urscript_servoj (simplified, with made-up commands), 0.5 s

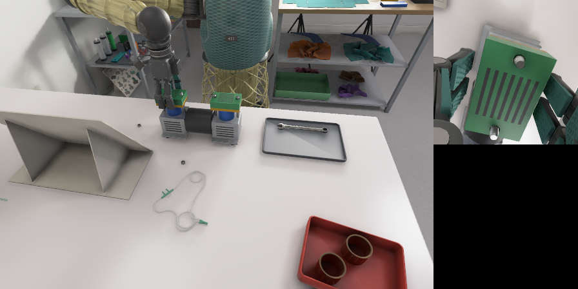R joints 114 41 74 101 108 87 -29, 745 -153 143, 0 0 -100, -100 7 0, 76. Torso joints 434. Base. Camera 1403 111 603, -69 -13 -71, -13 99 -5
servoj([1.9916, 0.7156, 1.2861, 1.7637, 1.8774, 1.5113, -0.5059])
rq_move(82)
set_torso([0.434])
set_base([0.000, 0.000, 0.0000])

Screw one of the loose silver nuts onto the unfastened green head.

servoj([2.0255, 0.7004, 1.3035, 1.7270, 1.9142, 1.5537, -0.5447])
rq_move(153)
set_base([0.000, 0.000, 0.0002])
